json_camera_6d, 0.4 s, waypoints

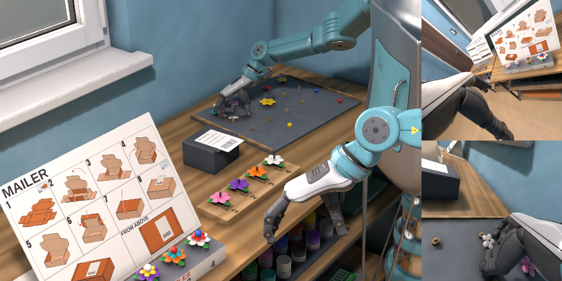R 71 -66 2093, 5 98 21, -100 5 -1, 20, tips 16 22 106, 17 71 107, 6 44 74. L 157 150 1108, 4 87 48, 100 -4 -1, 96, tips 15 12 123, 21 -106 124, 4 -106 125. Base. Camera 971, -4 -87 -49
{"right": {"position": [0.071, -0.066, 2.093], "rotation": [0.019, 0.205, -0.979, -0.999, 0.052, -0.009], "gripper": 0.020, "thumb": [0.016, 0.022, 0.106], "index": [0.017, 0.071, 0.107], "middle": [0.006, 0.044, 0.074]}, "left": {"position": [0.157, 0.150, 1.108], "rotation": [-0.011, -0.483, 0.875, 0.999, -0.038, -0.009], "gripper": 0.096, "thumb": [0.015, 0.012, 0.123], "index": [0.021, -0.106, 0.124], "middle": [0.004, -0.106, 0.125]}, "base": [0.000, 0.000, 0.000]}

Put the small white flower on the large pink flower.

{"right": {"position": [0.071, -0.066, 2.093], "rotation": [0.019, 0.205, -0.979, -0.999, 0.052, -0.009], "gripper": 0.012, "thumb": [0.017, 0.027, 0.106], "index": [0.018, 0.064, 0.107], "middle": [0.006, 0.044, 0.074]}, "left": {"position": [0.157, 0.150, 1.108], "rotation": [-0.011, -0.483, 0.875, 0.999, -0.039, -0.009], "gripper": 0.096, "thumb": [0.015, 0.012, 0.123], "index": [0.021, -0.106, 0.124], "middle": [0.004, -0.106, 0.125]}, "base": [0.000, 0.000, 0.000]}
